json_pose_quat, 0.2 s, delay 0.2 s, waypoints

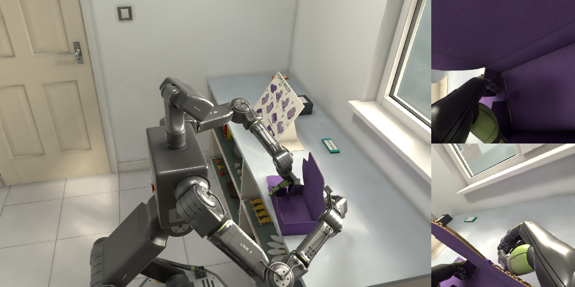R 583 -89 892, -4 86 -50, 100 3 -1, 0, tips 17 48 118, 21 59 123, 4 62 123, -12 64 122, -28 66 110. L 488 88 793, -31 12 -94, -93 -24 27, 96, tips 15 23 117, 11 -104 122, 9 -123 116, -12 -117 116, -28 -113 96. Base. Camera -123 -1035 1905, 22 80 -56, 97 -25 1
{"right": {"position": [0.583, -0.089, 0.892], "rotation": [0.363, -0.604, -0.621, -0.342], "gripper": 0.000, "thumb": [0.017, 0.048, 0.118], "index": [0.021, 0.059, 0.123], "middle": [0.004, 0.062, 0.123], "ring": [-0.012, 0.064, 0.122], "little": [-0.028, 0.066, 0.110]}, "left": {"position": [0.488, 0.088, 0.793], "rotation": [0.051, 0.772, -0.614, -0.160], "gripper": 0.096, "thumb": [0.015, 0.023, 0.117], "index": [0.011, -0.104, 0.122], "middle": [0.009, -0.123, 0.116], "ring": [-0.012, -0.117, 0.116], "little": [-0.028, -0.113, 0.096]}, "base": [0.000, 0.000, 0.000]}

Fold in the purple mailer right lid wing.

{"right": {"position": [0.590, -0.086, 0.893], "rotation": [0.363, -0.605, -0.620, -0.343], "gripper": 0.008, "thumb": [0.015, 0.036, 0.124], "index": [0.021, 0.061, 0.125], "middle": [0.004, 0.059, 0.125], "ring": [-0.012, 0.057, 0.122], "little": [-0.028, 0.059, 0.110]}, "left": {"position": [0.486, 0.088, 0.787], "rotation": [0.050, 0.769, -0.614, -0.170], "thumb": [0.016, 0.023, 0.117], "index": [0.015, -0.133, 0.107], "middle": [0.009, -0.103, 0.124], "ring": [-0.012, -0.117, 0.115], "little": [-0.028, -0.114, 0.094]}, "base": [0.000, 0.000, -0.001]}
